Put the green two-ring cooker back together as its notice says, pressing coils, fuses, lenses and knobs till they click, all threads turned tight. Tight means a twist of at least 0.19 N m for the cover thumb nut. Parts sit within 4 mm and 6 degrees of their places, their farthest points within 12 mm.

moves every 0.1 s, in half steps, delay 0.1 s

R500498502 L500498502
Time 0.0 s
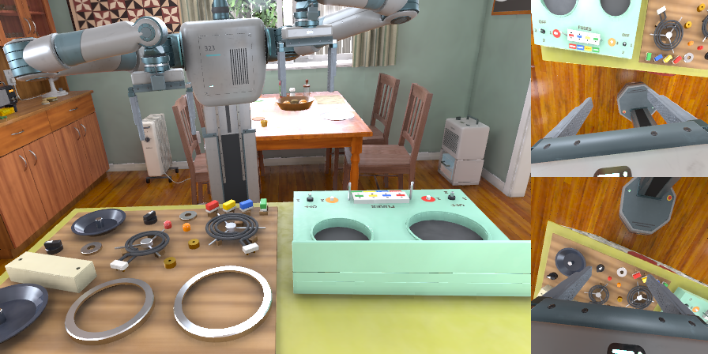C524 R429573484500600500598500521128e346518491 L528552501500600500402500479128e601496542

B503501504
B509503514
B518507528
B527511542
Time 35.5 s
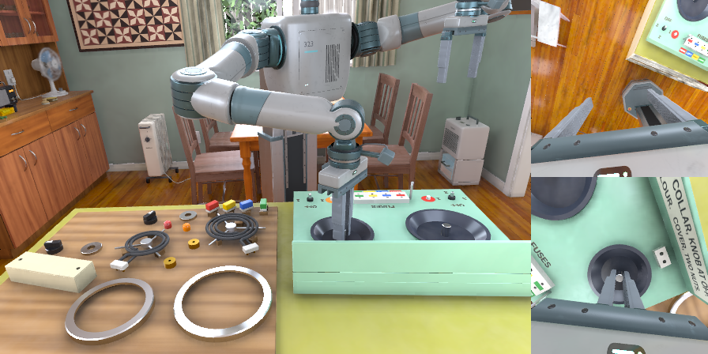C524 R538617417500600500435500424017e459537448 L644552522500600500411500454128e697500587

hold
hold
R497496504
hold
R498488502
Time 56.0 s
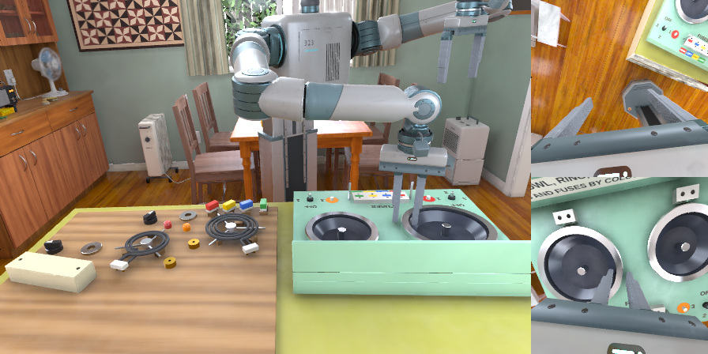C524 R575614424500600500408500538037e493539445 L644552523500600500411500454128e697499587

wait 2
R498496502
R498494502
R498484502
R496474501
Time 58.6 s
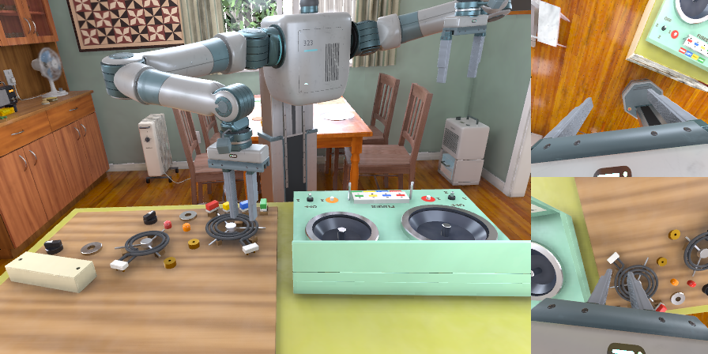C524 R476608428500600500406500535037e408528479 L643552522500600500411500454128e697500587

R366496510500498502500
R366498510
R366500510
R368502508500498500500
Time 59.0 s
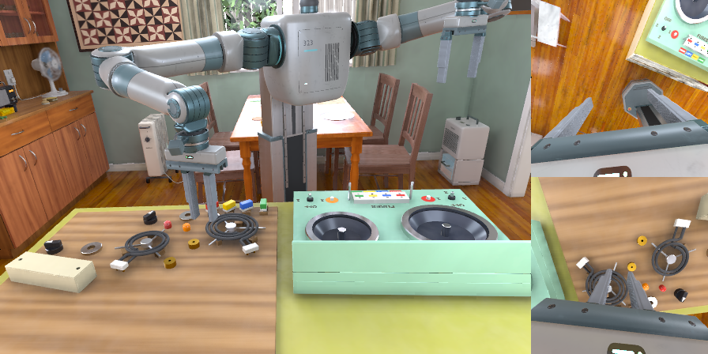C524 R453608429500600500406500534037e397524492 L643552522500600500411500454128e697500587

R368506508
R370512509
R380522509e475490546
R397530507e482496533
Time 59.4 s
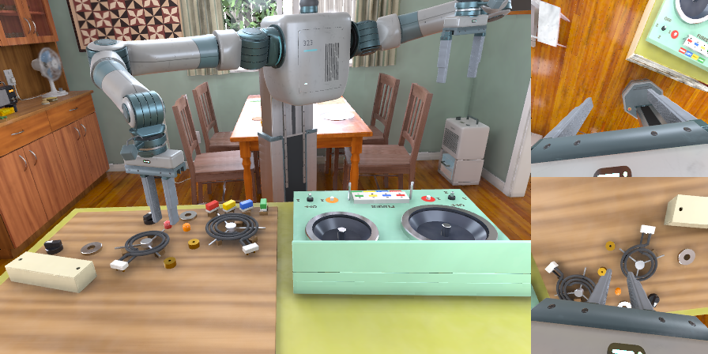C524 R430611430501600500406501533037e391521503 L643552522500600500411500454128e697500587

R428532507e491502515
R458530505
R483520503
R495508503
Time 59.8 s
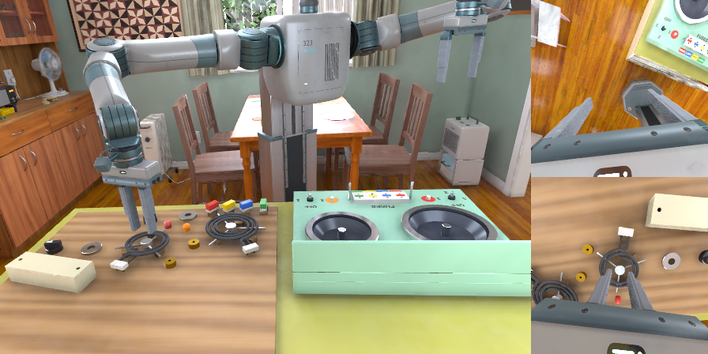C524 R420616431501600500406500533037e390521506 L643551522500600500411500454128e697500587

hold
hold
hold
hold
hold
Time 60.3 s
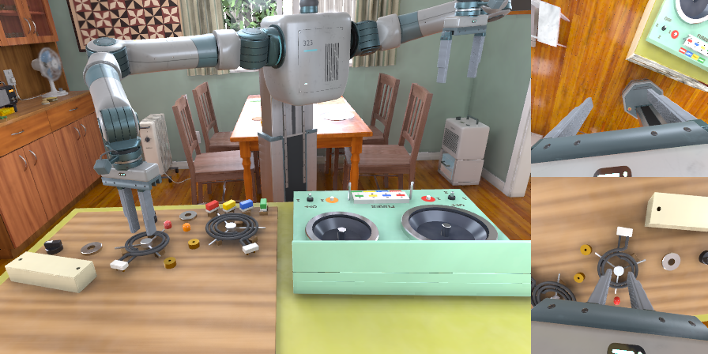C524 R420617431500600500406500533037e390521506 L643552522500600500411500454128e697500587

R504496503
R506496503
hold
hold
hold
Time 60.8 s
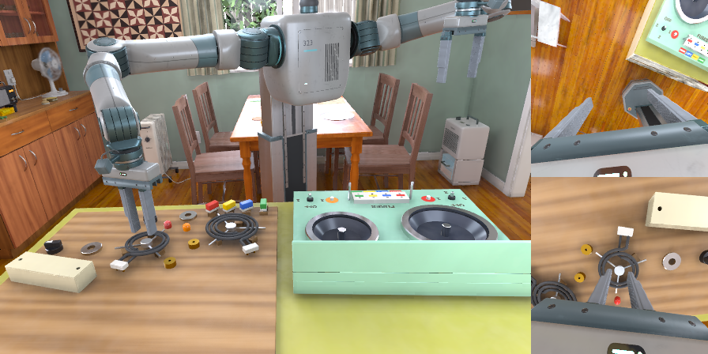C524 R420616431500600500406500533037e390521506 L643552522500600500411500454128e697500587

R500516500493498503500
R500532498489498504500
R500536500
R500526502
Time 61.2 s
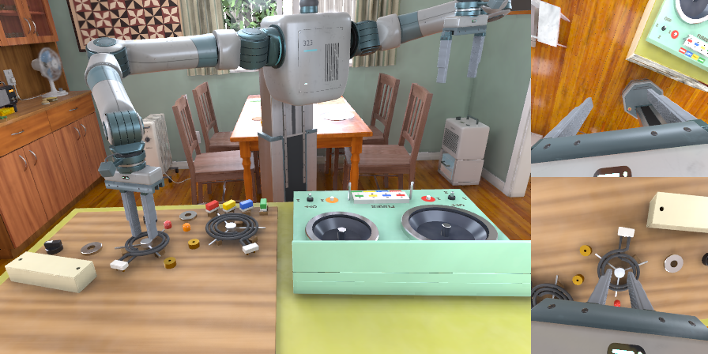C524 R420621430498600496405500532037e390521506 L643552522500600500411500454128e697500587

R502518502
R502514502
R502510502
hold
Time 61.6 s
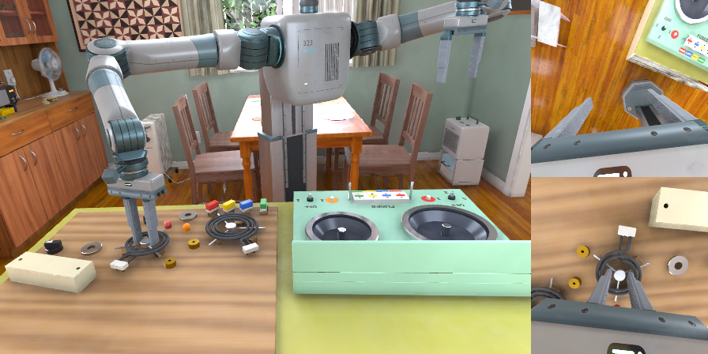C524 R420624430498600495405500532037e390522505 L643552522500600500411500454128e697500587

hold
hold
R500496502498500500463
hold
hold
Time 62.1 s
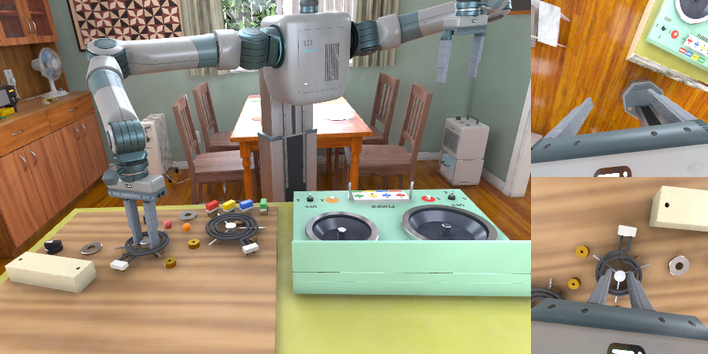C524 R420625430499600495405500532027e390521505 L643552522500600500411500454128e697500587

hold
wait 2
R506486501
R516476501
R543466498500498500500
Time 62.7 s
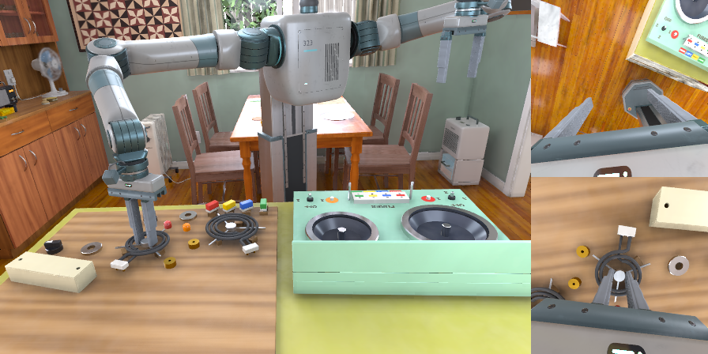C524 R421623430499600495405501532027e390521505 L643552522500600500411500454128e697500587

R574464495
R604462489502494500500
R622464488502494500500
R633466486502492500500
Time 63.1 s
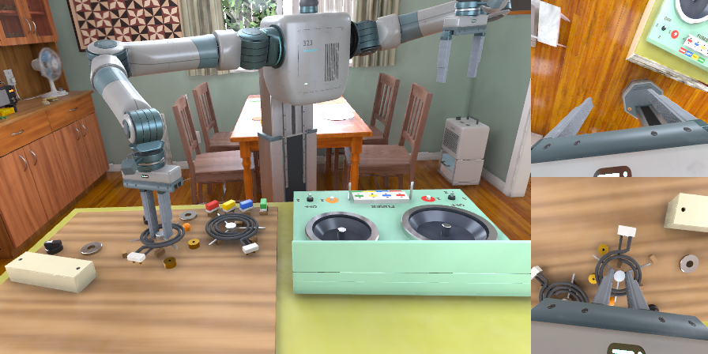C524 R437617428499600496405500530027e393523499 L643552522500600500411500454128e697500587

R635470486500492500500
R635472486500490498500
R635472486500490498500
R634474488502490498500e564516416
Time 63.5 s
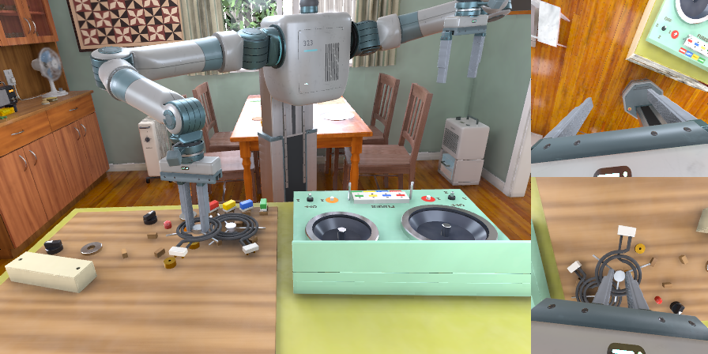C524 R460613426499600496403500525027e401527487 L643552522500600500411500454128e697500587

R637474486502490500500
R635472486502490500500
R635472486500490498500
R635474486500490498500
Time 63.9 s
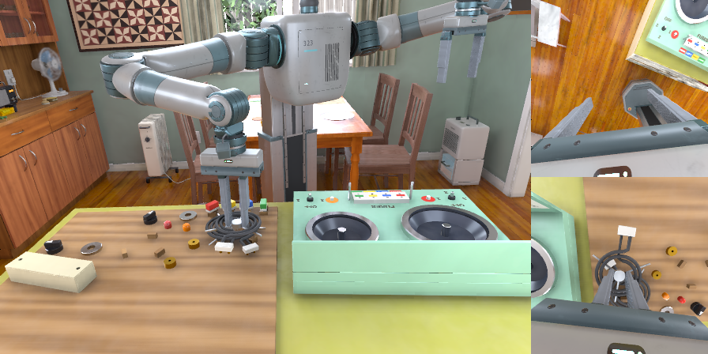C524 R484609423499600498402500519027e415530472 L643552522500600500411500454128e697500587

R635474486500490498500
R637476486500490500500e608504422
R634476488500492500500e609500428
R636478488500492500500
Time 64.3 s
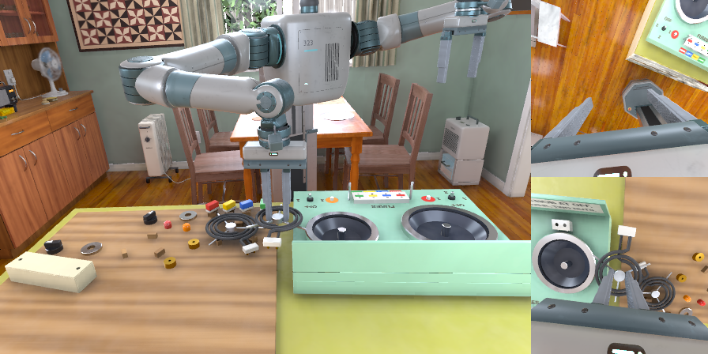C524 R508605420499600498401500513027e432531459 L643551522500600500411500454128e697499587

R632480488500492498500
R626486487500492498500
R614494488500494498500
R585504493500496500500
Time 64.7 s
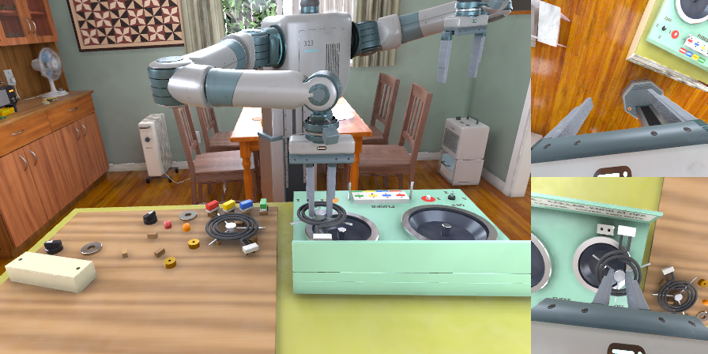C524 R531603418500600500400500508027e451532450 L644552522500600500411500454128e697500587

R556510496
R527508499
hold
hold
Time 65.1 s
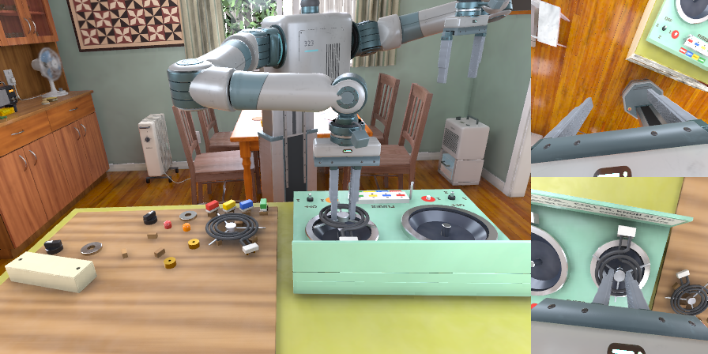C524 R538605417500600500400500508027e458533448 L644552522500600500411500454128e697500587

R498498502
hold
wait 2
R498496502
R496496501
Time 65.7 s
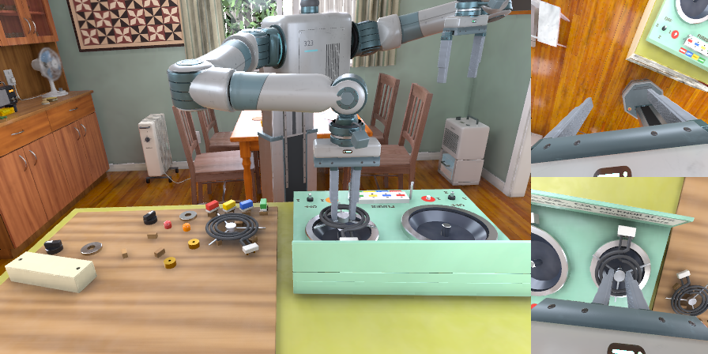C524 R538605417500600499400500507027e458533448 L644552522500600500411500454128e697500587

hold
hold
hold
R500512502
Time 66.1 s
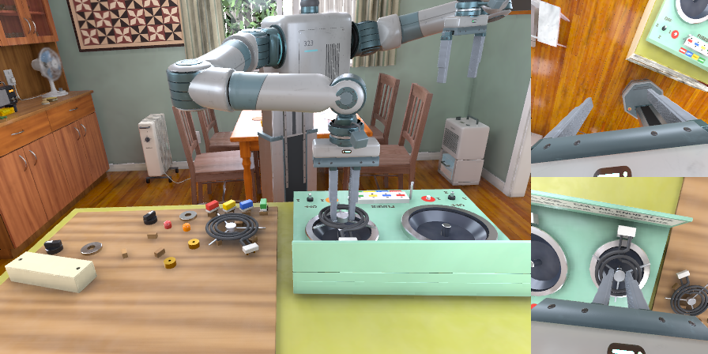C524 R538605417500600499400500508027e458533448 L644552522500600500411500454128e697500587

R499524504
R499528504
R498520502
R500512502
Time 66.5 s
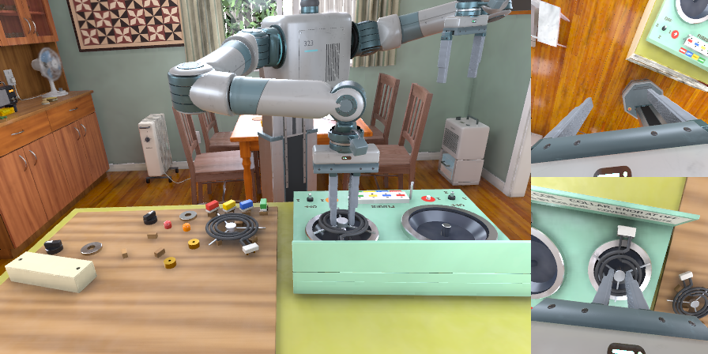C524 R538609417500600499400500507027e458535448 L644552522500600500411500454128e697500587

R500510502
R500510502
R498514502
R498520502
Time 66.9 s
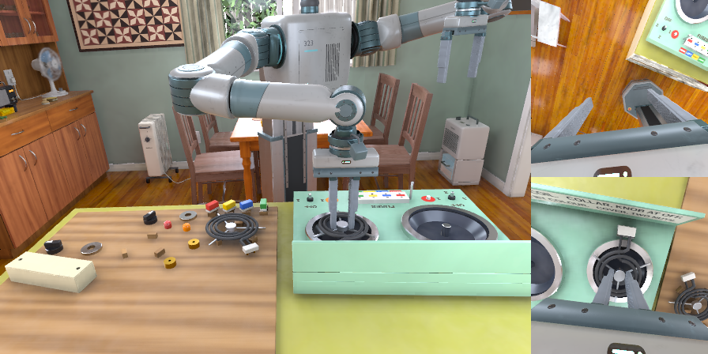C524 R538611417500600499400500508027e458536448 L644551523500600500411500454128e697500587

R498526502
hold
hold
hold
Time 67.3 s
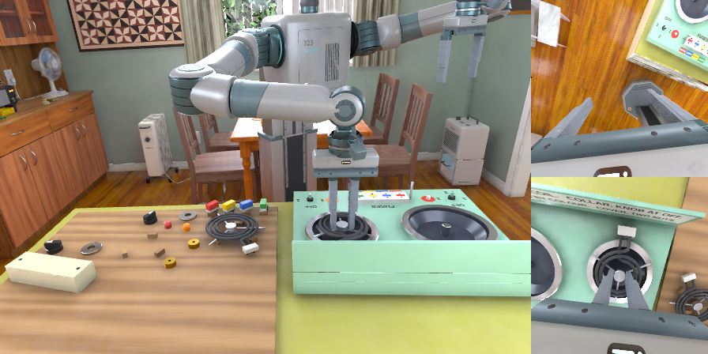C524 R538611417500600499400500508027e458536448 L644552523500600500411500454128e697500587

R497536504
R497544504
R497546504
hold
hold
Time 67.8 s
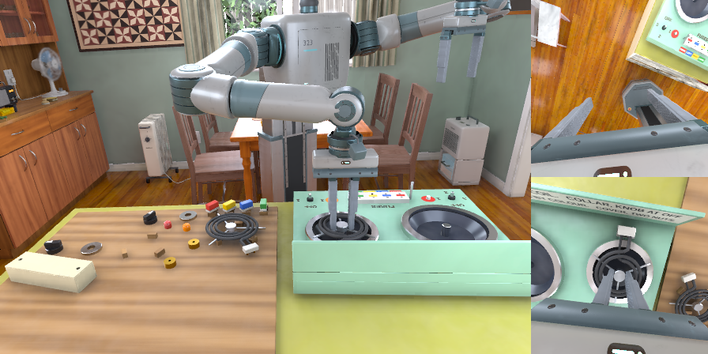C524 R538611417500600498400500508027e459537448 L644551523500600500411500454128e697500586

hold
hold
R497532504
R497520504
R497506504e502494498
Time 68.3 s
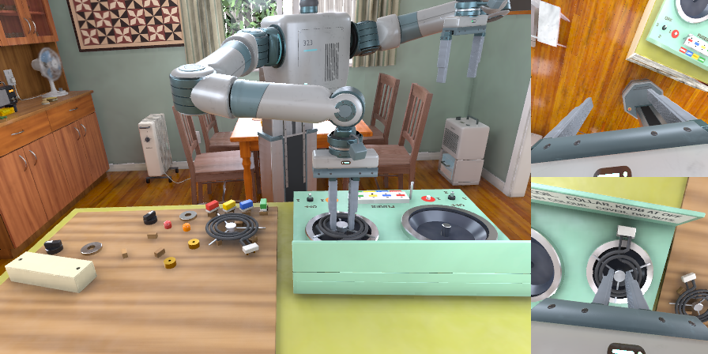C524 R538611417500600498400500508027e459537448 L644552523500600500411500454128e697500586

R499496504
R499494504
hold
hold
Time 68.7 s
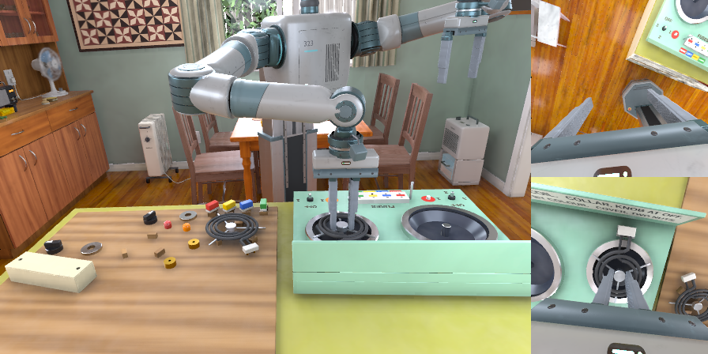C524 R538611417500600499400500508027e458535448 L644552522500600500411500454128e697500587

hold
hold
R500494502500500500510
hold
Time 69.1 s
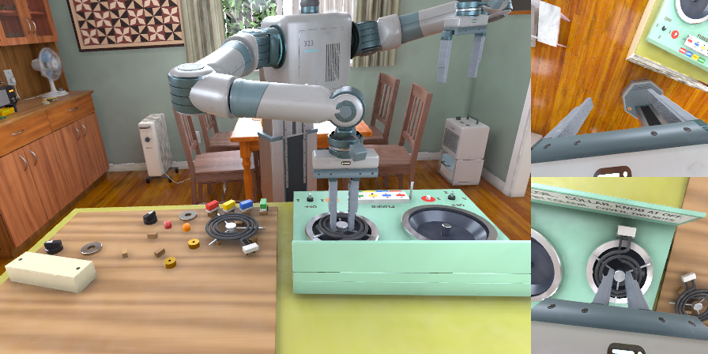C524 R538611417500600499400500508029e458535448 L644551522500600500411500454128e697499587

hold
hold
hold
hold
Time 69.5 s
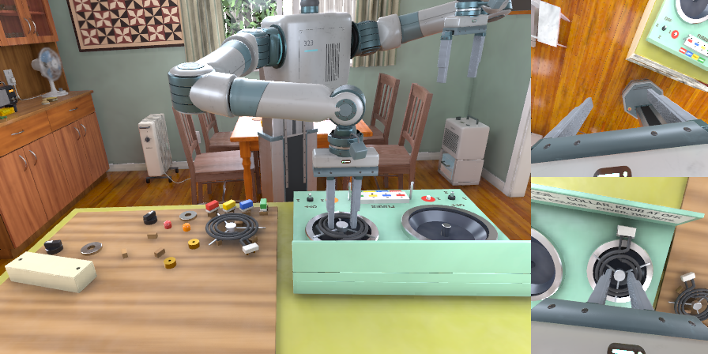C524 R538610417500600499400500508037e458535448 L644552522500600500411500454128e697499587

R499496504
R499486504
R497474504
R487470506500498500500
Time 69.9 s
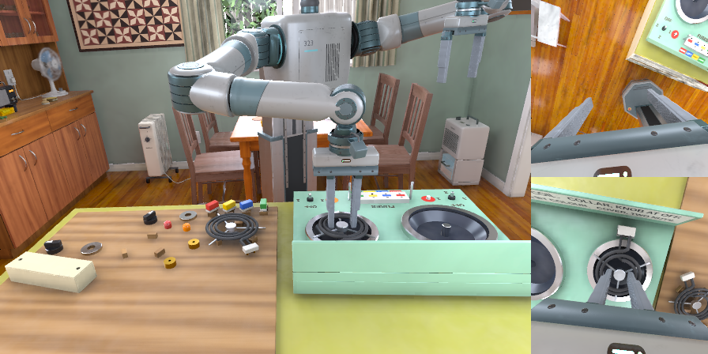C524 R538609417500600499400500508037e458534448 L644552522500600500411500454128e697499587

R473470513500494500500
R447478525500490500500
R422486535500484500500
R399494542500478500500
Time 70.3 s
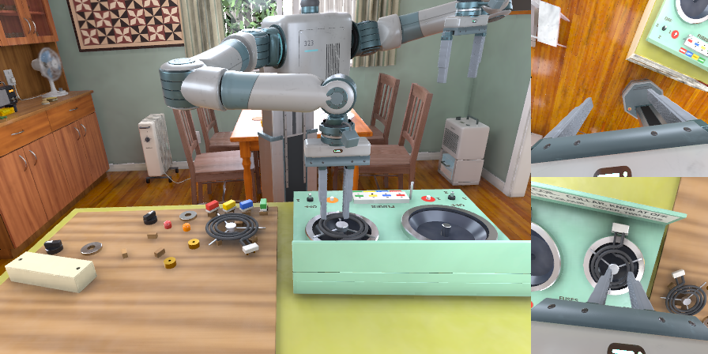C524 R530605420500600499400500502037e450532451 L644552522500600500411500454128e697500587

R385498548502472500500
R381498551502468500500
R380500553502466500500
R380500553502464500500
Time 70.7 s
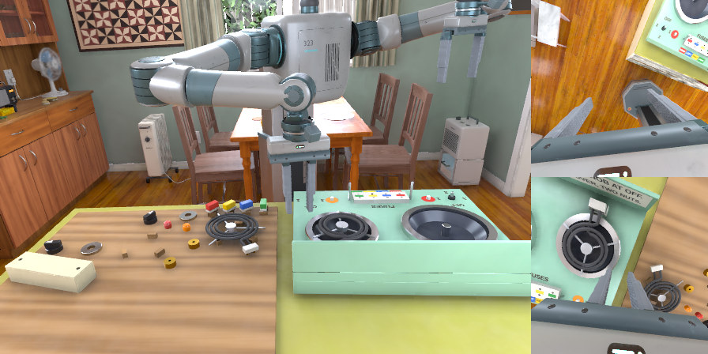C524 R509605429500600499401500484037e430531460 L643551522500600500411500454128e697500587

R380502553502464500500
R381506551502464500500
R385512552502468502500
R394518548502472502500
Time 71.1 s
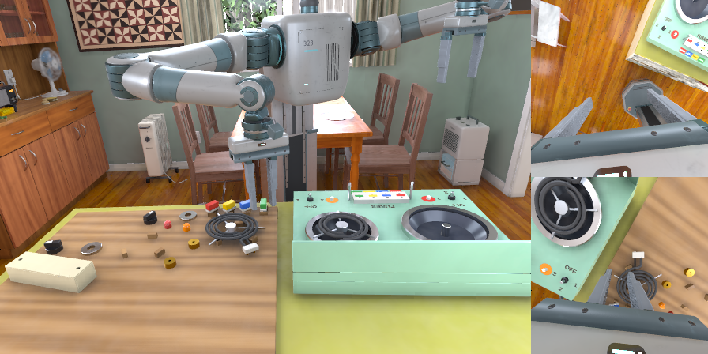C524 R488606437500600499407500463037e412529475 L643551522500600500411500454128e697500587

R405524541502478500500
R422536535502482500500
R440542528500488500500
R462542519500492500500
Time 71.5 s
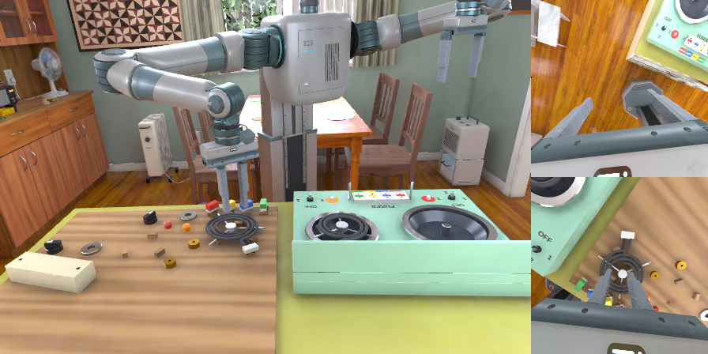C524 R474612443500600500412500452037e402527486 L643551522500600500411500454128e697500587

R480534511
R493522507
hold
hold
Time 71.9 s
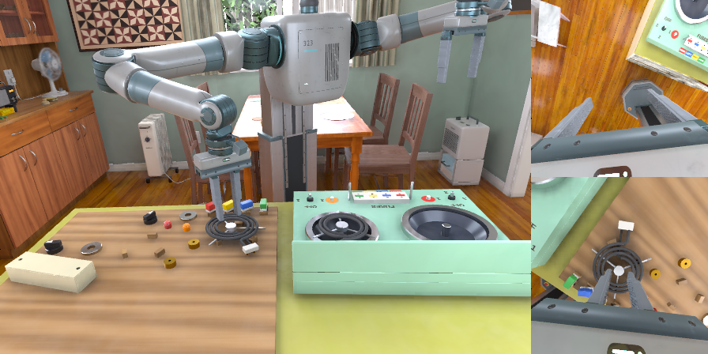C524 R471617444500600500413500451037e401527488 L643552522500600500411500454128e697500587

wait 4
R502496502
hold
hold
R502498502
hold
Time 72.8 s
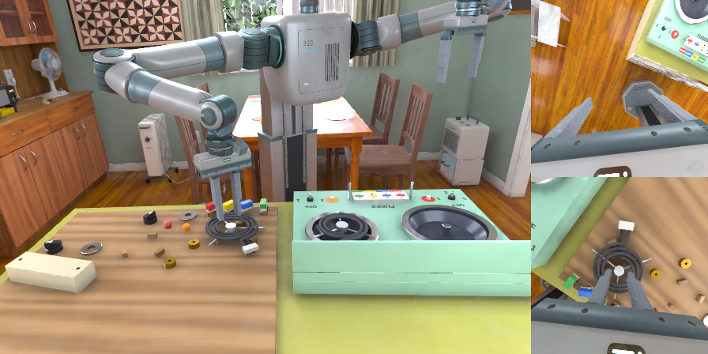C524 R471616445500600500413500451037e401527488 L643552522500600500411500454128e697500587

hold
R502514502499500506500
R502528502496500509500
R502532502
R502528502
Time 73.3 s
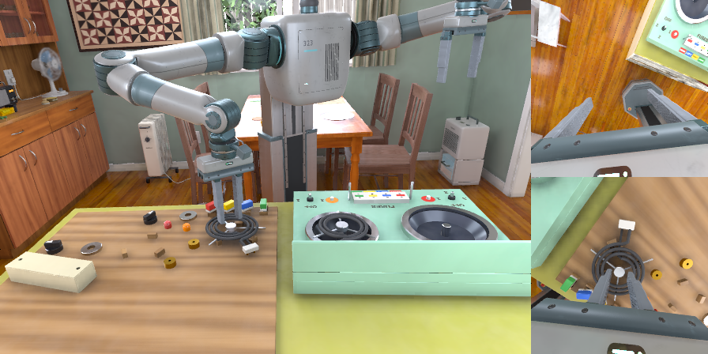C524 R471620445497600499413496451037e402529485 L643552522500600500411500454128e697500587

R500524502
R499522504
hold
hold
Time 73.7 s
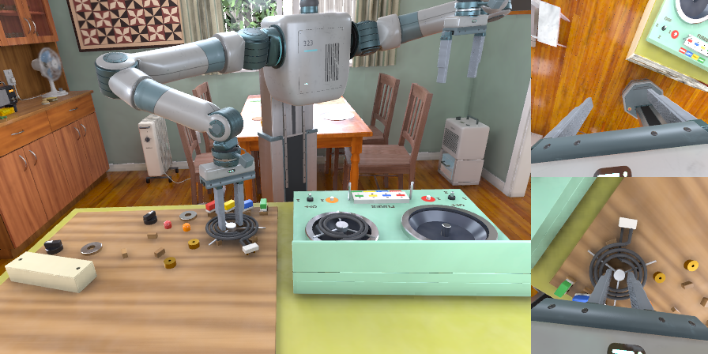C524 R471624445496600499413496451037e403530485 L643552522500600500411500454128e697500587

hold
hold
R502498502500500502463
hold
hold
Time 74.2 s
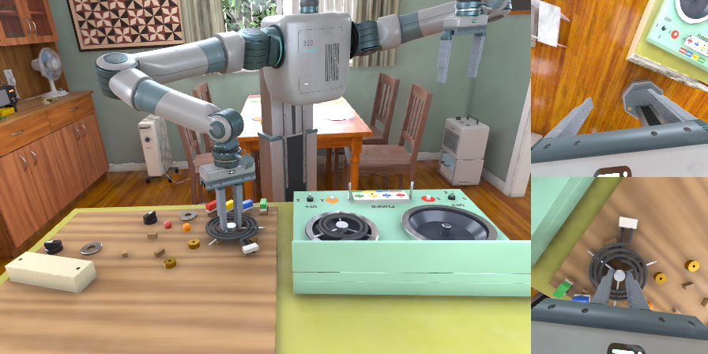C524 R471625445496600499413495451027e403530484 L643552522500600500411500454128e697500587

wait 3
R502486502
R504470501
R511442498
R519422497500502498500e503480492
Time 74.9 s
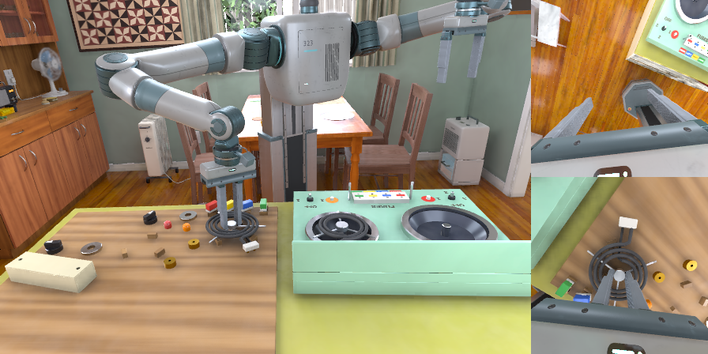C524 R472621444495600499413495451027e403530484 L643552522500600500411500454128e697500587

R538410495500504498500
R559412488500506500500
R584422483500508500500
R604436476500512500500
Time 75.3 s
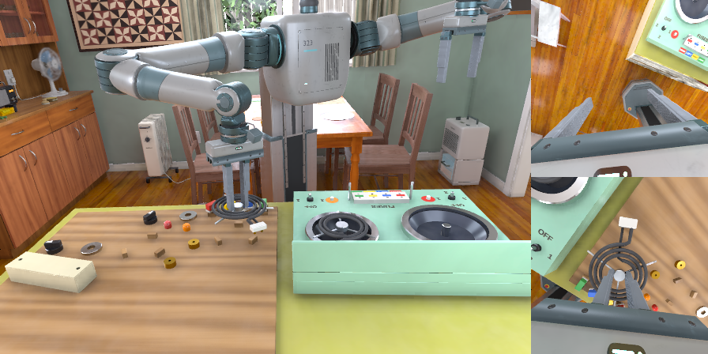C524 R481606442496600499412496453027e408527479 L643551522500600500411500454128e697500587

R618450475500514498500
R627464473498516498500
R631476473498518498500
R633484474498520498500
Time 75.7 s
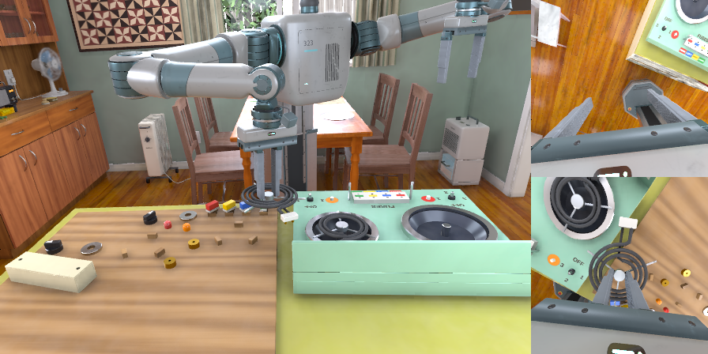C524 R503600437496600500407497462027e424528464 L644552522500600500411500454128e697500587

R633490472498520498500e619506426
R633494472498520498500e622502433
R633496472498520498500
R633496472498522498500
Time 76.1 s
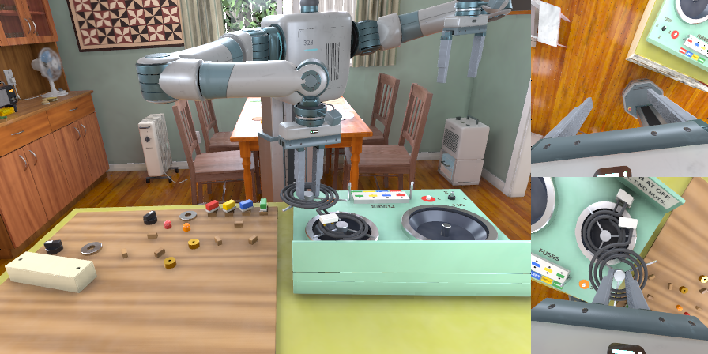C524 R526599432497600500403497474027e445529452 L644552522500600500411500454128e697500587

R633494472498522498500
R633496472499522496500
R633496472499520496500
R631496471498520498500
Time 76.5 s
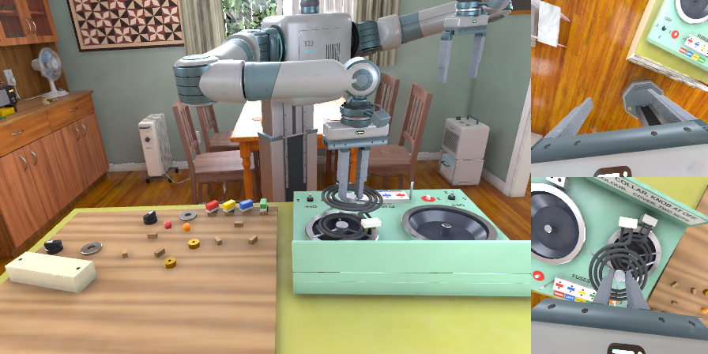C524 R550599427498600501401499487027e468531445 L644552522500600500411500454128e697500587

R631496471498520498500
R631498471496518497500
R632502469496518497500
R630506469496516497500
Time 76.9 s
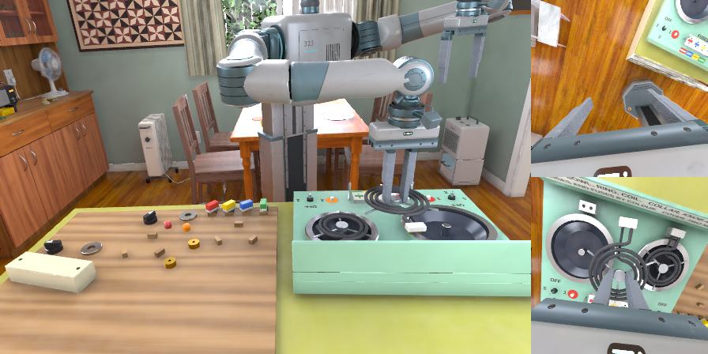C524 R574599422499600501400499499027e492532444 L644552522500600500411500454128e697500587

R621512471498514498500
R608518475498512498500
R576522484
R545522490496504497500
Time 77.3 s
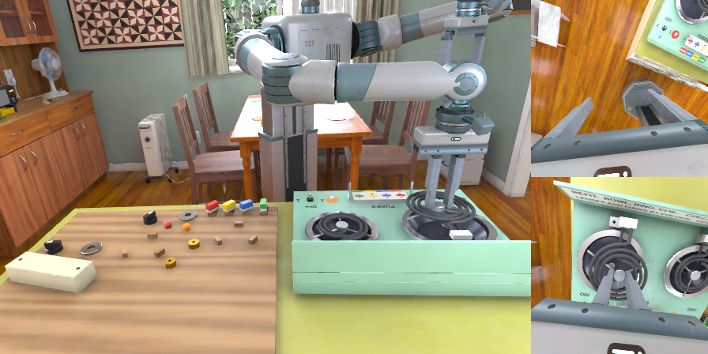C524 R594603418499600502400499507027e514533447 L644552522500600500411500454128e697500587

R518514493
hold
hold
hold
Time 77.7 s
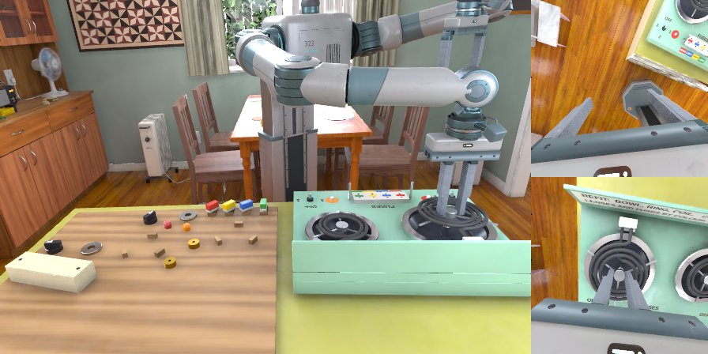C524 R596605416500600500400500507027e516534448 L644552523500600500411500454128e697500587

hold
hold
hold
R493496503
hold
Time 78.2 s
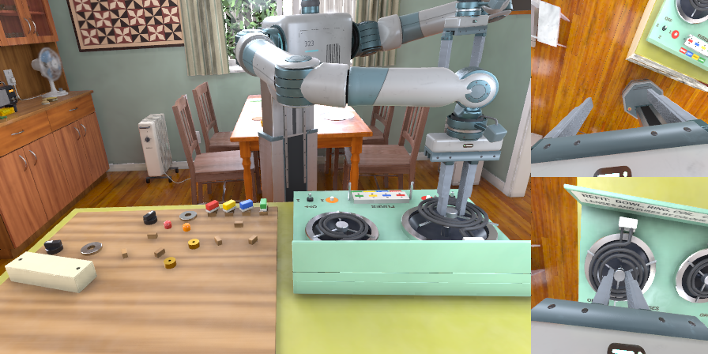C524 R596605417500600500400500507027e516534448 L644552523500600500411500454128e697500587

R494496501
hold
hold
R496510501
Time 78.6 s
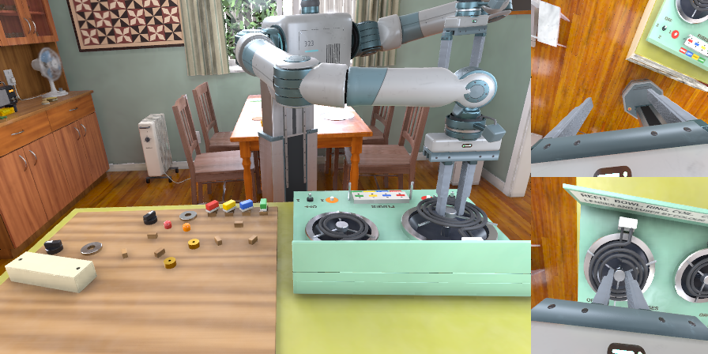C524 R596605417500600500400500507027e516534448 L644552523500600500411500454128e697500587

R496524501498500500500
R496526501
R498518502
R498510502
